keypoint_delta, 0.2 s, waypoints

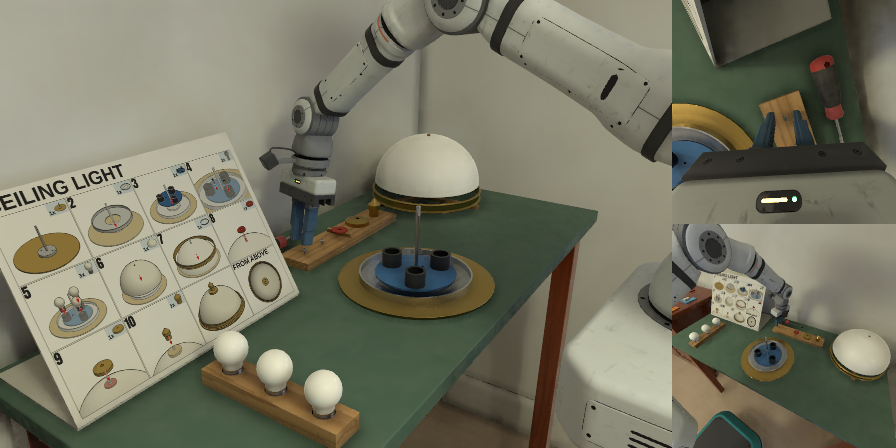R -69 443 1064, -13 99 -11, -63 0 78, 25. Base. Camera 497, 0 37 93, 100 1 0

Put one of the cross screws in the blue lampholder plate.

R500502501501500497495500504
